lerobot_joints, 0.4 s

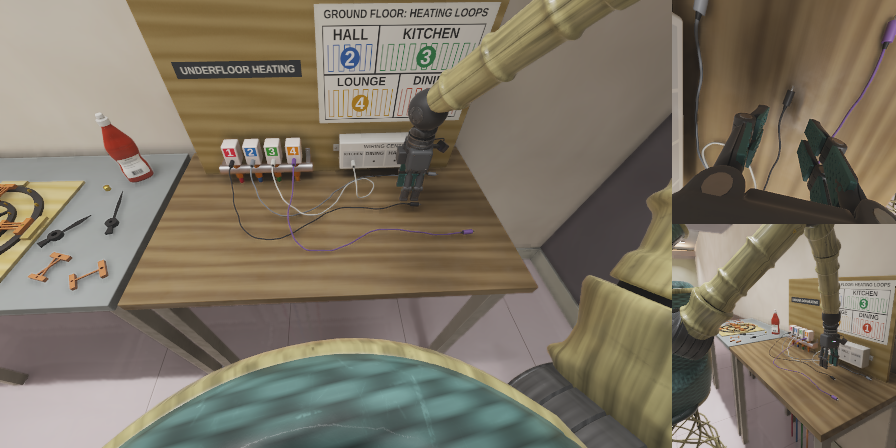R joints 147 28 6 116 -45 -39 129, 650 -344 74, -1 0 -100, -98 22 1, 49. Torso joints 600. Base. Head -12 49. Camera 126 -17 594, 64 -14 -76, -22 -98 0
{"j1.pos": 146.8, "j2.pos": 28.2, "j3.pos": 5.6, "j4.pos": 115.8, "j5.pos": -44.9, "j6.pos": -39.4, "j7.pos": 129.0, "grip.pos": 44, "t1.pos": 599.6, "forward.pos": 0.0, "left.pos": 0.0, "turn_left.pos": 0.0, "pan.pos": -12.4, "tilt.pos": 49.3}

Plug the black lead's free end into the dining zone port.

{"j1.pos": 145.8, "j2.pos": 27.8, "j3.pos": 3.6, "j4.pos": 116.2, "j5.pos": -45.2, "j6.pos": -36.9, "j7.pos": 131.9, "grip.pos": 44, "t1.pos": 599.8, "forward.pos": 0.0, "left.pos": 0.0, "turn_left.pos": 0.0, "pan.pos": -12.3, "tilt.pos": 49.3}
